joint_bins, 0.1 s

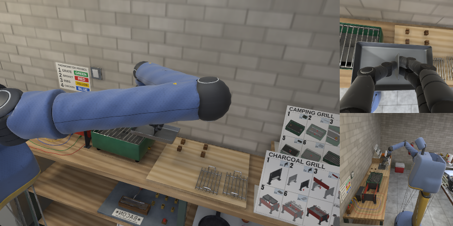R joints 114 66 -115 130 -70 -18 -126, 684 -382 275, 43 -1 -90, 10 -99 6, 0, tips 0 -8 175, 15 12 177, -15 12 178. Torso joints 854. Base. Camera -261 -894 932, 80 37 -48, 44 -90 5

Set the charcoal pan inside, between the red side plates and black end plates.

129 118 130 130 125 130 140 0 128 128 128 128 128 128 128 128 128 129 128 128 128
